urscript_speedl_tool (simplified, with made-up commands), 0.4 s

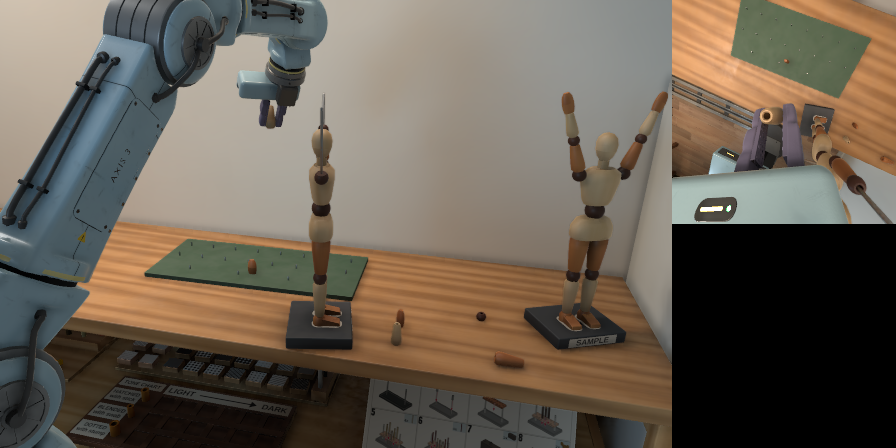R -108 173 1036, -23 88 41, 94 8 34, 18. Camera 541, 1 34 94, 100 -2 0

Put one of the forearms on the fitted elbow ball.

speedl(in_tool([-0.033, 0.080, -0.196, -0.07, -0.05, 0.18]), a=5)
rq_move(213)
